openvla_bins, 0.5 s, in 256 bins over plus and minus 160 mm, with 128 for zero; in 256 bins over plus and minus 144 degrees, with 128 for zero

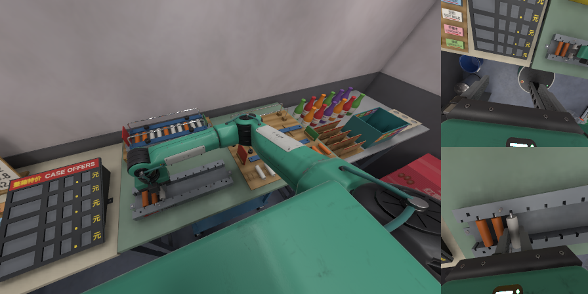R -245 180 610, 0 64 77, 93 -28 24, 20. L -493 159 259, 0 64 77, 93 -29 24, 110. Base. Head -22 50. Camera 1475, 0 -64 -77

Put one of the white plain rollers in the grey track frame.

128 135 139 128 128 128 27 128 128 128 128 128 128 255 128 128 128 128 128
